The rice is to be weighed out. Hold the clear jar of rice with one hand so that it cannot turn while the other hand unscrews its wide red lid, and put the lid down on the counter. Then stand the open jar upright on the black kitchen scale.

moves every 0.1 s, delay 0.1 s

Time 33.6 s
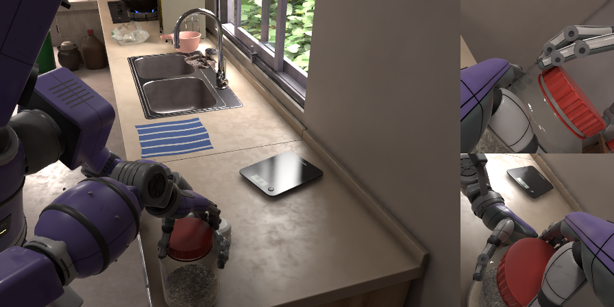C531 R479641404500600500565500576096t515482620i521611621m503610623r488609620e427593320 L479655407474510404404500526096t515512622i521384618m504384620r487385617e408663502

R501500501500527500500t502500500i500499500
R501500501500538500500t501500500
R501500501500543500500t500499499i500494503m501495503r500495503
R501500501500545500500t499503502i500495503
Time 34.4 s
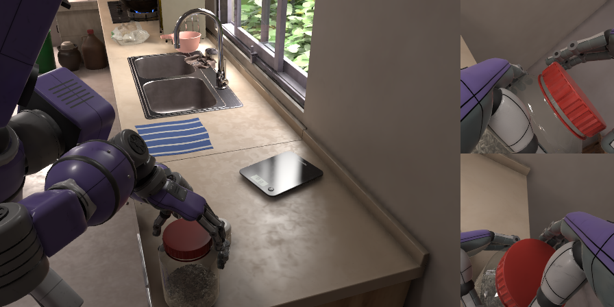C531 R480641404500600501596500471096t515483620i521610623m504609624r488609621e436582341 L479655407474510404404500526096t515512622i521384618m504384620r487385617e408663502

R501500500499541501500i500494502m500495501r500495500
R500500500500535501500t500504502r500495500
R500500500500524500500t500506502m500495500r500495500
R499501500499511500500i500498501m500495500r500495500
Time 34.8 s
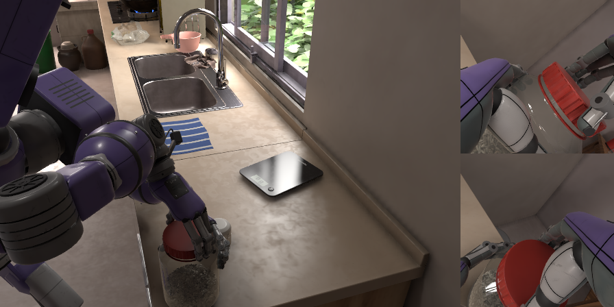C531 R481640404500600501568501427096t515486622i521603625m504603625r488602621e439583351 L479655407474510404404500526096t515512622i521384618m504384620r487386617e408663502

R499501500499499500500t500499500m500495500r500495500
R500500500500489500500t501503501i500495501m500499500r500497500
R500500500500477500500t501511503i499490502m500498500
R499501501500463500500t500521504i500487502m500496500
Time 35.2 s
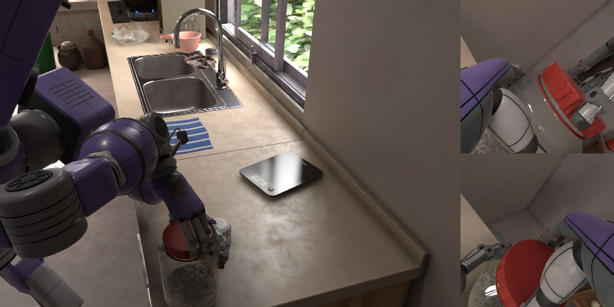C531 R481640404500600500566500425096t515486622i521603625m504601625r488596621e440582352 L479655407474510404404500526096t515512622i521384618m504384620r487386617e408663502

R498501501500455500500t499522504i500489502m500494500
R498501500500452501500t498525504i500487501m501490500r500499500
R498501500500450500500t498523504i500485501r500496500
R498501500501451500500
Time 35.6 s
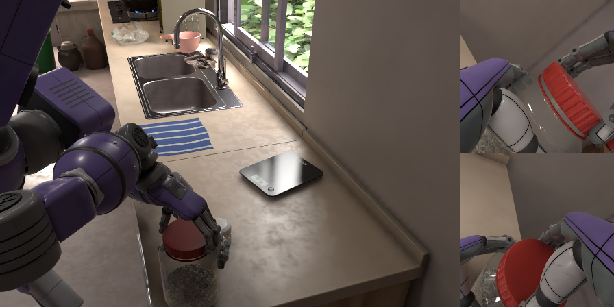C531 R480640404499600500598500478095t516490624i521600625m503601625r488596621e435582337 L479655407474510404403500526096t515512622i521384618m504384620r487386617e408663502

R498501499501452500500t497523504
R498501499501452500500
R499501498501458500500
R500501498501469500500
